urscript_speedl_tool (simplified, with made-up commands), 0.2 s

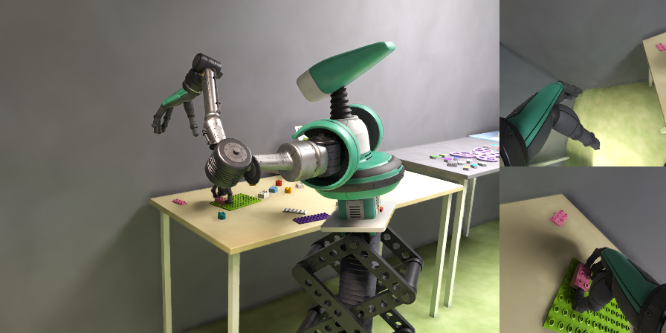R -108 672 2004, -3 100 2, -69 -4 72, 27, tips 16 18 106, 17 75 106, 6 45 63, -10 43 56, -22 42 51. L -208 262 1445, 0 100 0, 91 0 -41, 96, tips 15 12 123, 21 -106 124, 4 -106 125, -13 -107 122, -28 -104 102. Base. Camera 1428, 0 25 97, 100 -2 0

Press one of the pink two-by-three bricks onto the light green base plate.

right: speedl(in_tool([0.000, 0.000, -0.013, 0.00, 0.00, 0.00]), a=5)
right: rq_move(223)
right: set_thumb([0.001, 0.006, -0.003])
right: set_index([-0.003, 0.001, 0.006])
right: set_middle([0.000, 0.000, 0.000])
right: set_ring([0.000, 0.000, 0.000])
right: set_little([0.000, 0.000, 0.000])
left: speedl(in_tool([0.000, 0.000, 0.000, 0.00, 0.00, 0.00]), a=5)
left: rq_move(0)
left: set_thumb([0.000, 0.000, 0.000])
left: set_index([0.000, 0.000, 0.000])
left: set_middle([0.000, 0.000, 0.000])
left: set_ring([0.000, 0.000, 0.000])
left: set_little([0.000, 0.000, 0.000])
set_base([0.000, 0.000, 0.00])
